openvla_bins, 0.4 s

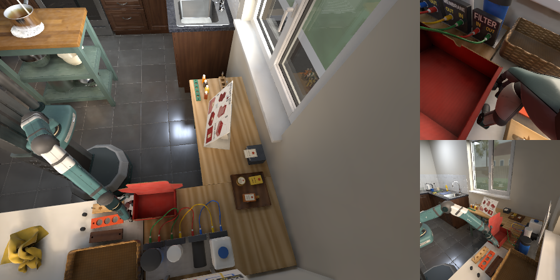R -460 421 1154, 22 8 97, 12 99 -11, 24, tips 16 19 106, 16 74 108, 6 43 74. Base. Camera 2037, 6 -44 -89

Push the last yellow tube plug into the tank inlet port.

140 127 130 129 131 127 65 128 128 128 128 128 128 128 128 128 128 128 128
